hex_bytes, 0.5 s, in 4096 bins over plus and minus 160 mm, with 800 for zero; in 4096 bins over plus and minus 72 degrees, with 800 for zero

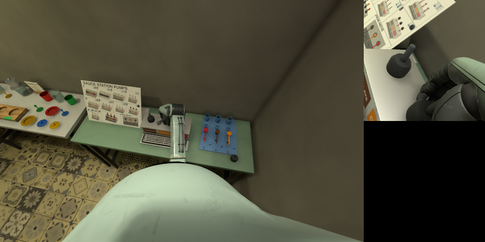R -103 810 551, -1 100 -1, -47 0 88, 40, tips 18 26 148, 31 84 150, 8 85 149, -14 52 68. Base. Head -8 56. Camera 945, 0 83 56, 100 0 0

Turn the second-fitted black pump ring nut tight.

8098038027FA7FCBAACA080B81B7FD7FE7F28008007EA801800800800800800800800800
